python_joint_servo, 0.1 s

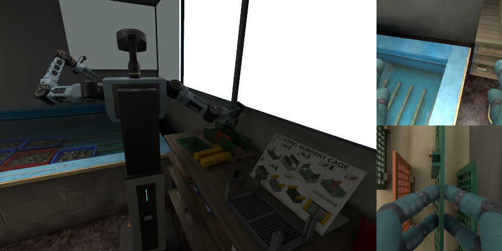R joints -41 43 72 68 -105 84 -165, 159 -722 146, 42 3 -91, 16 -99 4, 0, tips 19 -5 131, 19 10 131, -19 8 131, -19 -7 130. L joints 65 64 -21 95 -67 91 -131, 493 274 538, 37 -71 -60, -93 -33 -17, 112, tips 19 66 131, 19 -66 131, -19 -66 131, -19 66 131. Torso joints 840. Base. Camera -977 45 641, 89 -32 -34, -33 -94 2
right.servo_j([-0.724, 0.753, 1.264, 1.179, -1.829, 1.474, -2.883])
right.gripper.move(0.000)
right.move_thumb(0.019, -0.005, 0.131)
right.move_index(0.019, 0.010, 0.131)
right.move_middle(-0.019, 0.008, 0.131)
right.move_ring(-0.019, -0.007, 0.130)
left.servo_j([1.128, 1.119, -0.371, 1.659, -1.177, 1.592, -2.283])
left.gripper.move(0.112)
left.move_thumb(0.019, 0.066, 0.131)
left.move_index(0.019, -0.066, 0.131)
left.move_middle(-0.019, -0.066, 0.131)
left.move_ring(-0.019, 0.066, 0.131)
torso.move(0.840)
base.move(0.000, 0.000, 0.000)

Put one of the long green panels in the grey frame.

right.servo_j([-0.739, 0.738, 1.279, 1.214, -1.837, 1.475, -2.853])
right.move_thumb(0.019, 0.006, 0.126)
right.move_index(0.019, -0.007, 0.122)
right.move_middle(-0.019, -0.007, 0.123)
right.move_ring(-0.019, 0.007, 0.123)
